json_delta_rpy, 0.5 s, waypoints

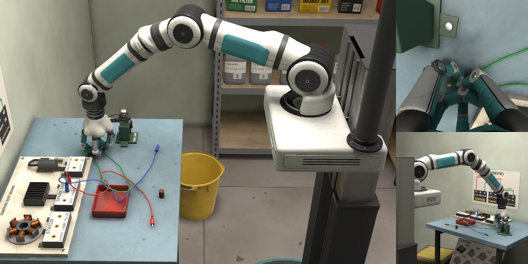R 695 -194 2, -4 -4 -100, 68 73 -5, 8, tips 0 -7 135, -16 5 115, 6 12 133, -7 14 134, 20 8 90. Base. Camera 377 1340 1145, -1 -82 -57, -100 0 1

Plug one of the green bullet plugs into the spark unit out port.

{"arm": {"position": {"x": 0.1, "y": 1.7, "z": 1.4}, "rotation": {"roll": 0.1, "pitch": 0.1, "yaw": 0.0}, "grip": 0.00, "thumb": {"thumb_x": 0.0, "thumb_y": 17.2, "thumb_z": -13.2}, "index": {"index_x": -5.5, "index_y": 2.4, "index_z": -9.2}, "middle": {"middle_x": -4.0, "middle_y": -10.2, "middle_z": -8.1}, "ring": {"ring_x": 4.1, "ring_y": -12.2, "ring_z": -8.1}, "little": {"little_x": -0.2, "little_y": -1.2, "little_z": 4.1}}, "base": {"forward": 0.1, "left": 0.1, "turn_left": 0.0}}
